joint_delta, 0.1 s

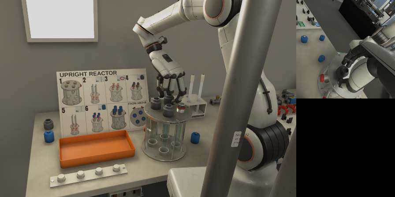R joints -23 24 90 -56 129 118, 495 124 226, -1 0 -100, -77 -64 0, 50, tips 21 31 176, 34 102 178, 9 103 178, -14 58 91, -30 56 82. Torso joints 494. Base. Camera -405 374 642, 89 -16 -42, -15 -99 7

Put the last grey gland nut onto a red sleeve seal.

R480484485460543444505t500498500i500502500m500505501r500500502l501500502 B500500500
